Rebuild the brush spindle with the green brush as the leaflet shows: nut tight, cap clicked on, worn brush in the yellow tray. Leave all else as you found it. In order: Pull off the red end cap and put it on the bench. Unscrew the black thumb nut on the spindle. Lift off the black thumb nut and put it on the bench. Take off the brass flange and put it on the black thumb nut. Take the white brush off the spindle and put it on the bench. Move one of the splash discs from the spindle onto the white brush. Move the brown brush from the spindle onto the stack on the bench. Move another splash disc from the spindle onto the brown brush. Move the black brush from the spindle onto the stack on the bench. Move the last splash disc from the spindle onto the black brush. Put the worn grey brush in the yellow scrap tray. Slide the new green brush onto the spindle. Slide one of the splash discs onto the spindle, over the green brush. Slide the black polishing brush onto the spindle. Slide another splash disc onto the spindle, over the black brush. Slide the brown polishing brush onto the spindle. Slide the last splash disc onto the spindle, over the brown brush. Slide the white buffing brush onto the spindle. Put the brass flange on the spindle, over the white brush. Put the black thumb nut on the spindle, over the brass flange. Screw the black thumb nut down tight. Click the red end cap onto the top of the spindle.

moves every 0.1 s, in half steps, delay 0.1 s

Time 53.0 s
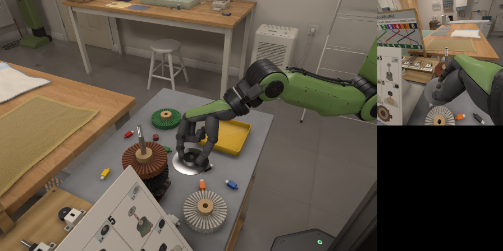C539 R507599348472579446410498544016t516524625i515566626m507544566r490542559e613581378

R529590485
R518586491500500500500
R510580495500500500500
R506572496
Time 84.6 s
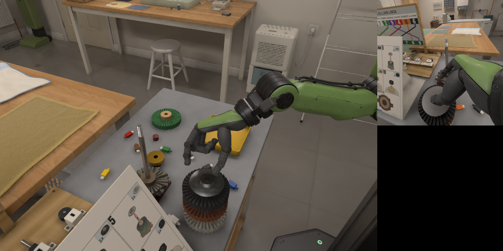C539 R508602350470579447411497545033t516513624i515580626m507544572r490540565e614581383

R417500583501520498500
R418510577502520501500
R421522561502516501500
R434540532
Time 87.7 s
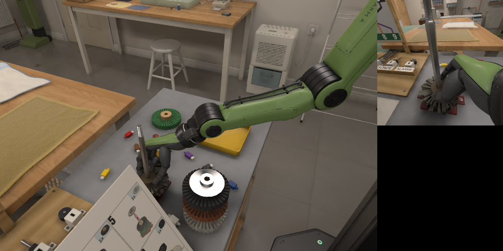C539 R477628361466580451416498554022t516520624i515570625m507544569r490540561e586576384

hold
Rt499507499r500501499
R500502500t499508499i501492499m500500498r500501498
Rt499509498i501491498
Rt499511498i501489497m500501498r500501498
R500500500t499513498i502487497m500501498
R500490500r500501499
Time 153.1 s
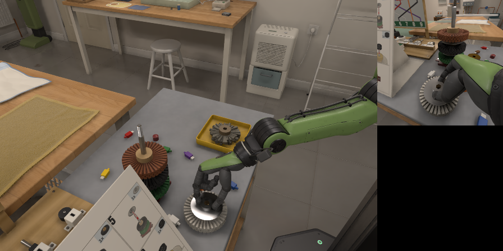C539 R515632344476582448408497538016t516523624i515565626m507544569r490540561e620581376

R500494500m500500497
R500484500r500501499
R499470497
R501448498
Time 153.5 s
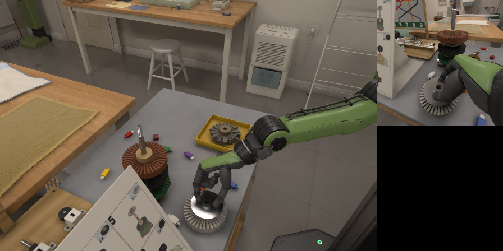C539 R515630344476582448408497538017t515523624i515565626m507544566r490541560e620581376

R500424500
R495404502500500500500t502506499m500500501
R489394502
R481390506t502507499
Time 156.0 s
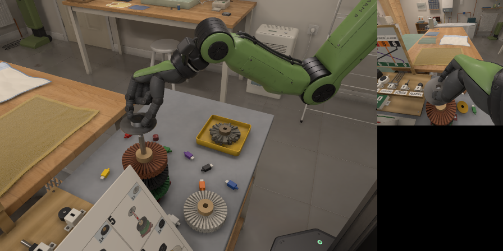C539 R477580361465581453419499558016t516523625i515566626m507544566r490542559e580573386

R500534500
R500538500500500500500
R500540500500498500500
R500538500
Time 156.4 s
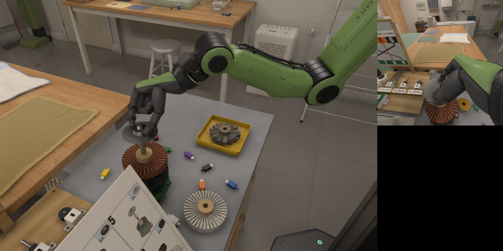C539 R477587361465580452419500559016t516523625i515566626m507544566r490542559e583574386

R500538500502498501500
R500546500502496501500
R500552500502496501500
R500542500
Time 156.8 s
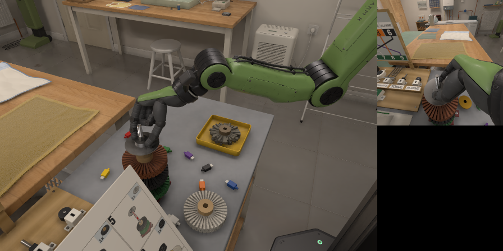C539 R477596361466581452418499557016t516523625i515566626m507544566r490542559e585575386

R500524500
R500510500
hold
hold
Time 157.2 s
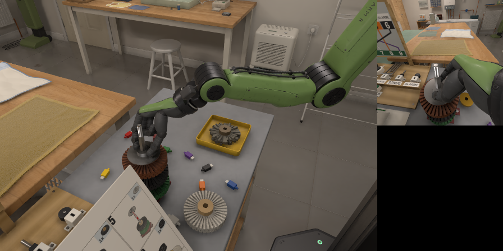C539 R477602361466581452417499556016t516523625i515565626m507544566r490542559e586576386

Rt500503499i500497499
R500498500t500499500i500499500
Rt500498500i500502500
R500494500t500497500i500503500
R500486500t500496500i500504500
R501476503t500493500i500510500m500500502r500499502
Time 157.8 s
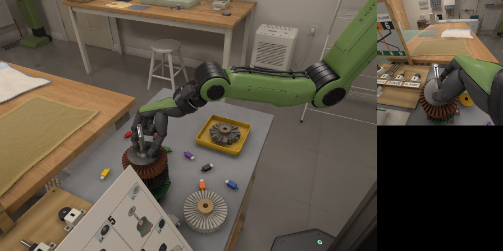C539 R477601361466581452417499556021t516520624i515569626m507544566r490542559e586576386

R510470514500504500500t500486500i500516500m500499503r500499504
R520470526500506500500t500489500i500514499m500500506r500499505
R527478533500508500500t500494500r500499505
R532486528500506500500m500501504
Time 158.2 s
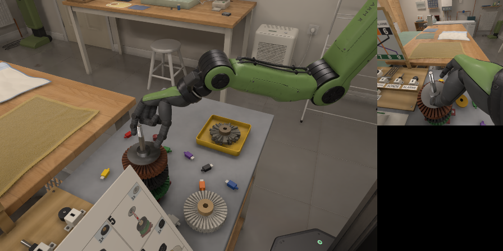C539 R481595366464581453420498559041t515508625i515585625m507543572r490541564e588576390

R547488512i500501500
R562490492500496500500r500500501
R575494463499488502500
R582500436499482502500
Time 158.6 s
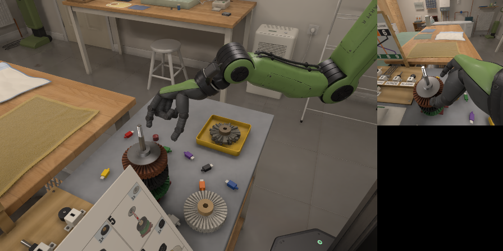C539 R491593366464581453419498559042t516508625i515586625m507544574r490540566e595578393

R579508426497480501500
R570522427497480501500
R554546437497484501500
R541568449497488501500
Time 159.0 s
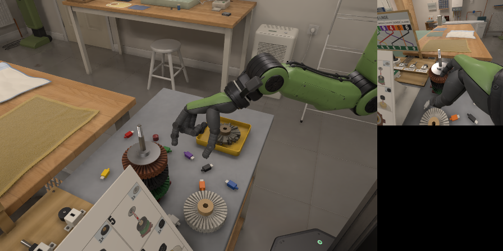C539 R507596352470580447412497547042t516508625i515586625m507544574r490540566e611581384

R530578464499492502500
R521580476
R514580484500498500500
R508578490
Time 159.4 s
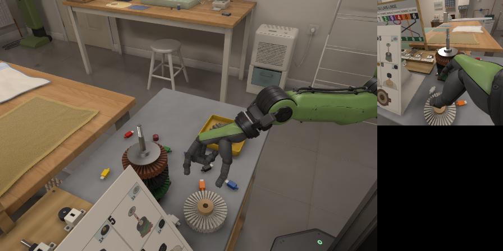C539 R513615345472579445409497542042t516508625i515586625m507544574r490540566e622581377

R504572495500500500500
R503566497
R503554499
R500540500
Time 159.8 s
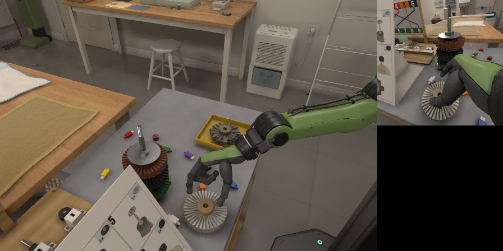C539 R514628344472579445409497542042t516508625i515586625m507544574r490540566e621581376

R499522502
hold
hold
hold
R502506501t499504500i500495500
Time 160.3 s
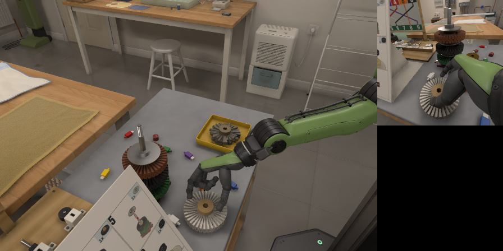C539 R514632344472579445409497542042t516508625i515586625m507544574r490540566e620581377

R503512499
R503514499501498498500i500495500
R501512498503498499500t500503500i500495500
R501512498t500503500i500495500
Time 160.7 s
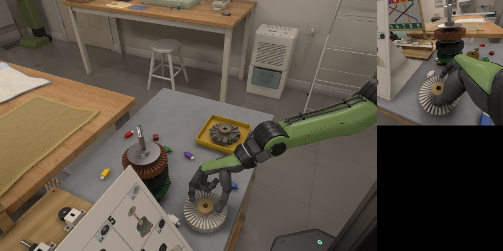C539 R514634344473579446409497542036t515512625i515580625m507544574r490540566e620581376

R503512499t500503500i500495500
Rt500504500i500495500
Rt500504500i500495500
Rt500505500i500495500
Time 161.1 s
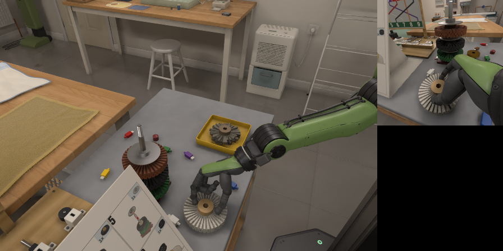C539 R515636344473580446409497541029t515515625i515574625m507544574r490540566e620581376

Rt500505500i500495500
Rt500505500i500501500
Rt499505500i500501500
Rt499506500
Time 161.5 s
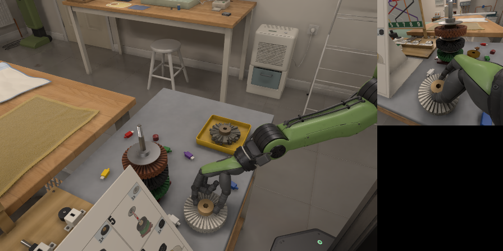C539 R515636344473580446409497541023t516520625i515573626m507544574r490540566e620581376

Rt499502500i500498500
Rt500506499i501492499r500500499
Rt500510497i501487497m500500497r500500497
Rt500511497
Rt500506499i501493499m500500497r500500497
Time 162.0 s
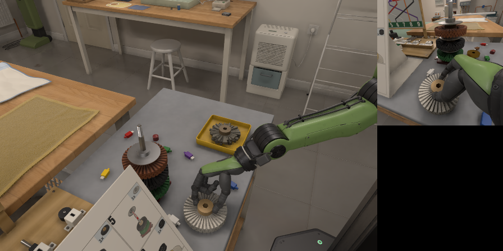C539 R515636344473580446409497541021t516522625i515571625m507544573r490540565e620581376

Rt500505499i501495499m500500497r500500497
R500498500m500500497
R500488500m500500497r500501497
R498474499t500506499m500500497
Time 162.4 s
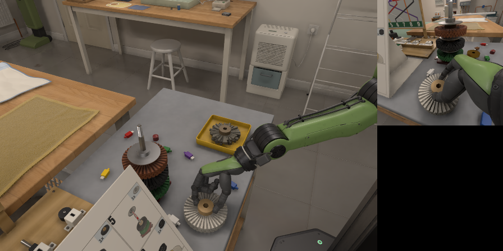C539 R515635344473580446409497541021t515521624i515571625m507544568r490541560e620581376

R498452499
R501426498
R498404499500498500500t501507499i501494499r500501499
R495390502t501509499i501492499m500500499
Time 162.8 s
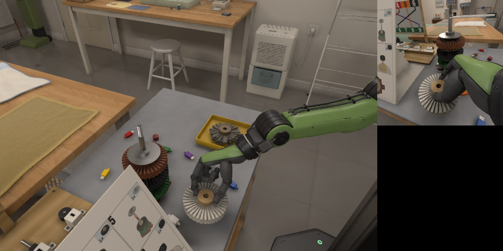C539 R514620344473580446409497541021t515521624i515571625m507544566r490542559e622580376

R488384504t502510498i501491498m500501498r500501498
R481382506500500500500t502511498i501489498
R471384511501502498500t501512498i501488498m500501498r500501498
R457388519499506497500t501513497i501488497
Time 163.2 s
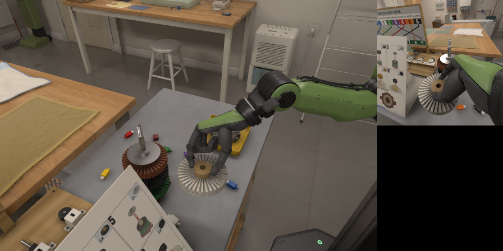C539 R512599345473580446409497541021t516522624i515571625m507545564r490543557e619581376

R443394524498510499500
R430400530500512500500
R424412535500514500500
R423428536501516498500
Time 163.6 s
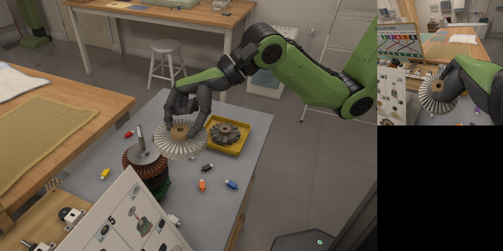C539 R496574352469580448413498549021t516522624i515571625m507545563r490543556e593578380

R426454535500516500500
R429480534500514500500
R441506530500510500500
R455520524500508500500
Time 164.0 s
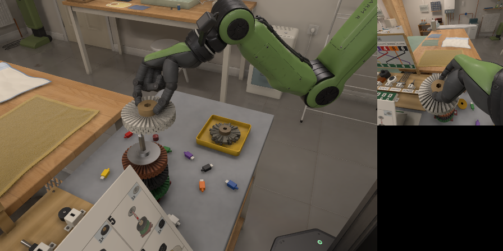C539 R483569358465580451418499557021t516522624i515571625m507545563r490543556e581574383

R473526516
R488524509
R499518504
R502508501
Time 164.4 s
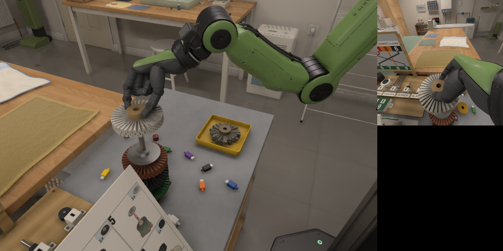C539 R478574361464580452419499559021t516522624i515571625m507545563r490543556e579573385

hold
hold
R500508500501498503500
R500518500
R500526500502498501500
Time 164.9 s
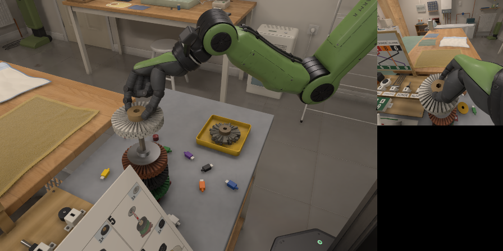C539 R478575361464580452419498559021t516522624i515571625m507545563r490543556e579573386

R501530498
R501536498500498500500
R500538500
R500536500
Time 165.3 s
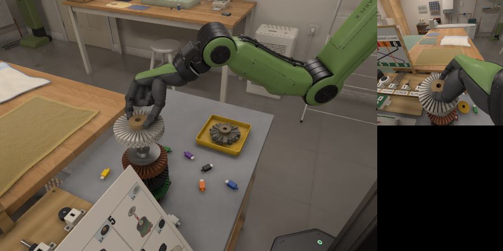C539 R478581361464580452418498557021t516522624i515571625m507545563r490543556e582574386

R500532500
R500536500500498500500
R500540500
R500534500
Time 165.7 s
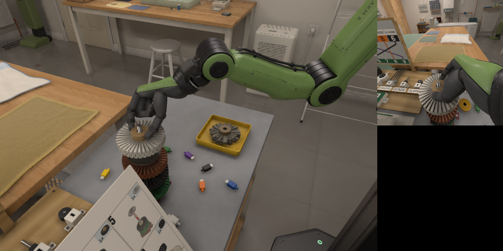C539 R477589361464580452418498557021t516522624i515571625m507545563r490543556e584575386

R500522500
R500510500t500512498i502487498
Rt500510498i502489498
Rt500506499i502493499
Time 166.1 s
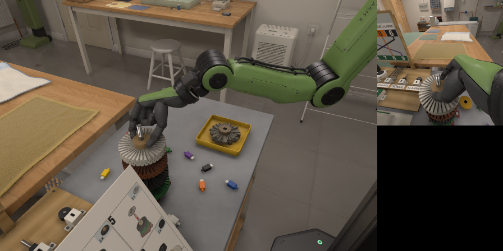C539 R478595361465580452417498556021t516522624i515571625m507545563r490543556e586576386

Rt500505499i501495499m500499501r500499501
Rt500504499i500496499
Rt500502500i500498500m500500501r500500501
R500498500t500499500i500501500m500501499r500501499
Rt500498500i500502500
R500494500t500497500i500503500
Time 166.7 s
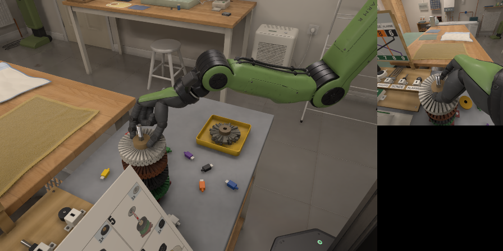C539 R478594361465580452418498556023t515520624i515573625m507545563r490543556e586576386

R500484500t500496500i500504500
R503474503t500489500i500511500m500499505r500498504
R511470517500504500500t500482500i500518500m500498507r500497506
R521472531500508500500i500516500m500498507r500497507
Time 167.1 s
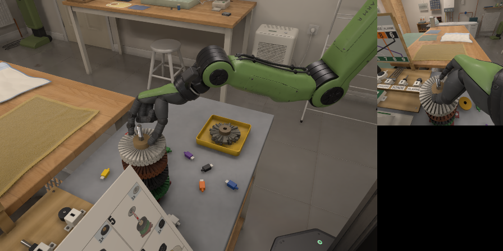C539 R478591361464580452418498557031t515515624i515578625m507545564r490543557e585575386

R528480542501510498500m499500506r500499506
R528492546503508497500m499500504r500500504
R519510547512504491500m500500503
R508530549522498485500r500500501
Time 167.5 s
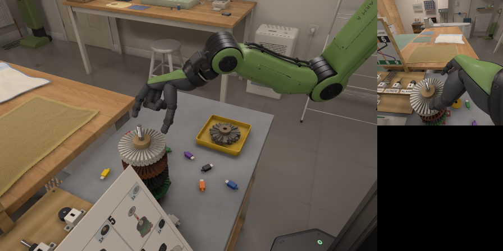C539 R483587370462582456422497562053t515500624i515594626m506544573r490540565e589575395

R490552545533486478500m500500501
R478568539540474472500
R473572533544466473500
R476572532544460477500
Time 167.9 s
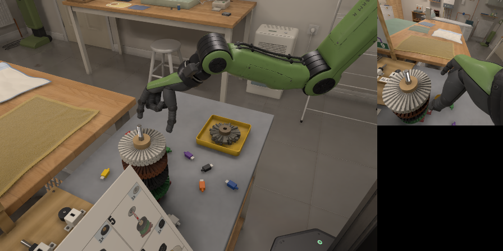C539 R482598379479594472416497553053t515500624i515594626m506543574r490540566e584573396

R481580529538458484500
R486590522531462490500
R493590514521470495500
R495582507511482500500
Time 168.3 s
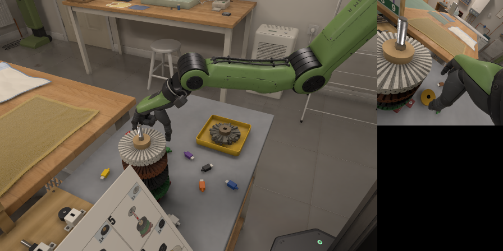C539 R479615386496600496403498526053t515500624i515594625m506543574r490540566e577571394

R499566504504490501500
R499548502
R500524500500498500500
hold
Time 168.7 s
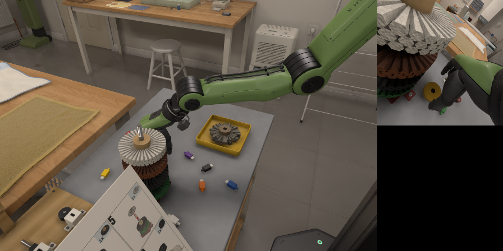C539 R478631387497600500401497516053t515500624i515594625m506543574r490540566e576570392

hold
hold
R501500503
Rt500498500i501502500m500500504
R500500500t500495500i504506500m499502521
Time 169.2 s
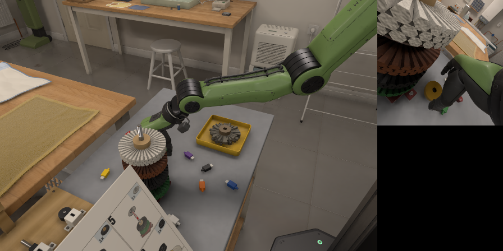C539 R478631387497600501401497516054t515500624i515594625m506543574r490540566e576571392

Rt500491500i506508500m499523542
Rt500490499i506507499m500555544
Ri505506499m501553528
Rm501537509
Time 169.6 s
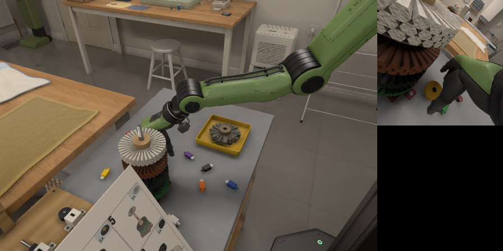C539 R478631387497600501401497516078t515491624i521603625m505565617r490540566e576570392

Rm501517500
hold
Rt500503501i500496500m500497499
R502502501t500504502i500495501m500496500
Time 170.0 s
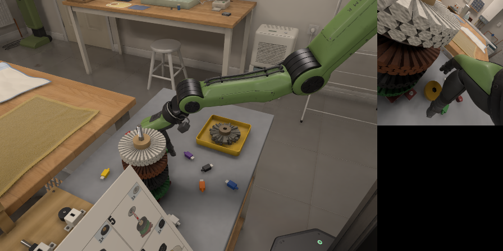C539 R478631387497600501401497516096t515488623i523604625m506605626r490540566e576570392

R502506501i500496500m500495500
R502510501t500505501i501501499m500495500
R502508501t500505500i501504498
R502508501t500504500i501504498m500495500
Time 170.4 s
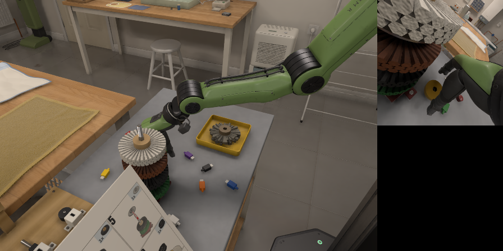C539 R478632387497600501401497516089t515493624i523595627m506599625r490540566e576571392

R500508500t500503500i500509498m500495500
R501508498t500504500m500495500
R501508498t500504500m500495500
R502510501t500504500m500495500
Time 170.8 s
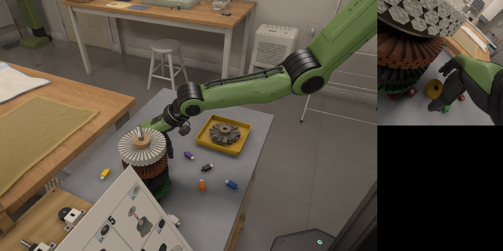C539 R478634387497600500401497516083t515498625i523600626m506592625r490540566e575570392

R500510500500498500500t500504500m500495500
R501508498t500504500m500495500
R501506498t500504500m500495500
R502506501t500504500m500495500
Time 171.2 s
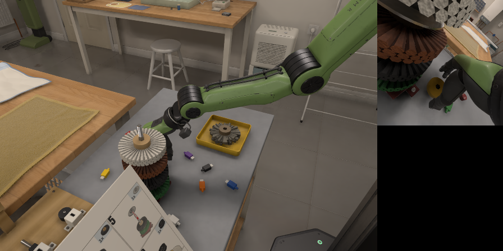C539 R479636387497600501401497515076t515503625i523602626m506586625r490540566e575570391

R500506500m500495500
R500506500t500503500m500495500
R500504500t500503500m500495500
Rt500503500m500495500
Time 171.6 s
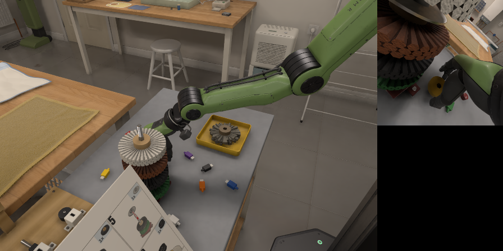C539 R479637387497600500401497515068t515508625i523602626m506579625r490540566e575570391

R500502500t500503500m500495500
Rt500503500m500495500
Rt500503500m500501500
Rt500503500m500501500
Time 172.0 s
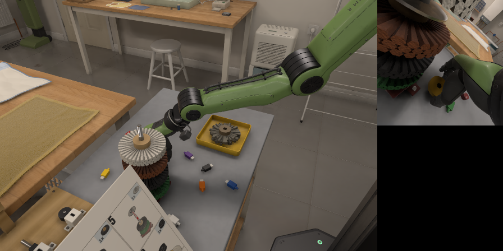C539 R479638387497600500401497515063t515510625i523602626m506575626r490540566e575570391

Rt500502500i501500500m500497499
Rt500506500i500498501m500494499r500500498
Rt501510499i500496501m500493498r500500497
hold
Rt500510499i500497501m500493499r500500497
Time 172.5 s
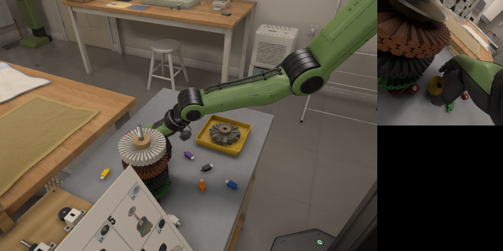C539 R479638387497600500401497515059t515513625i523599626m506575625r490540563e575570391

Rt500510499m500491498r500500497
Ri500498500
Rt499509499r500500497
hold
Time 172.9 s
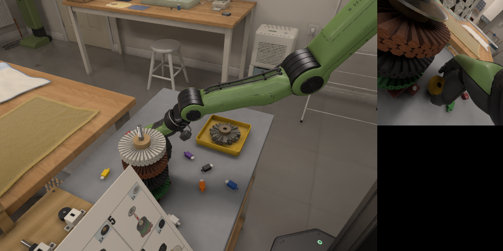C539 R479638387497600500401497515057t516514624i523595627m506575626r490540560e575570391

hold
Rr500501498
hold
hold
Rr500501499
Rt499510499i500499500m500490498
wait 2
Rt499505500m500495499
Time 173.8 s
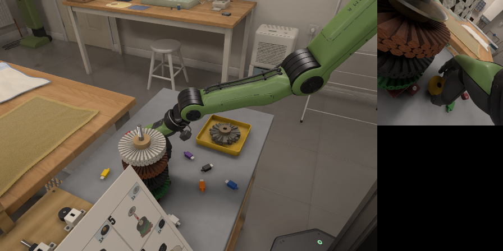C539 R479638387497600500401497515056t516514624i523595627m506575626r490542556e575570391

Rt501500500i500501500m500500499
Rt500499500i500502500m500502500
Rt500498500i500504500m500503500
Rt500497500i500504499m500504500
Rt500492500i500504499m500508500r500499502
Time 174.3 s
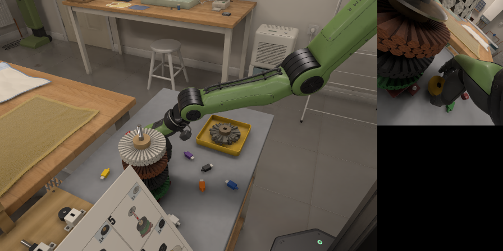C539 R479638387497600500401497515063t516511625i523599626m506578626r490542556e575570391

Rm500512500r500499505
Rt499495500i500501500r500498507
Ri500498500
Rr500500505
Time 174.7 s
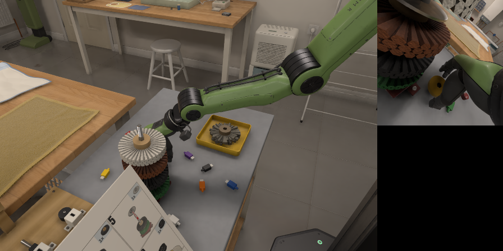C539 R479638387497600500401497515076t515504625i523600626m506590626r490540563e575570391

Ri500495500r500500503
Ri500495500
Ri500493500
Rt500488499i500507499m500511499
